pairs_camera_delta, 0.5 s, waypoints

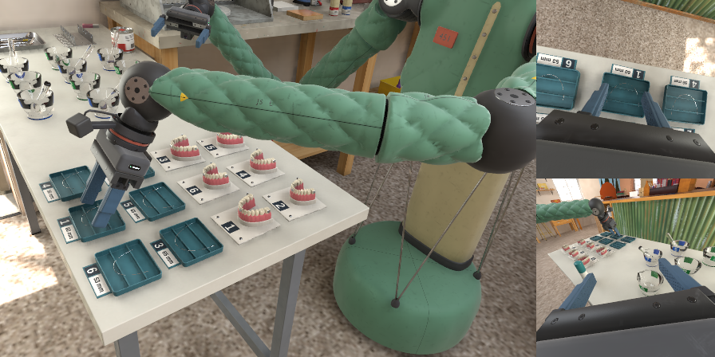R -241 -373 1104, -18 68 -71, -97 -25 1, 110. L -276 47 669, -48 85 22, -55 -49 67, 59. Camera 451, 8 -84 -54

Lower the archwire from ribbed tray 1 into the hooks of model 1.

R: position x=+0 y=+0 z=+0 rotation rx=+0.0 ry=+0.0 rz=+0.1 | L: position x=-1 y=+6 z=+4
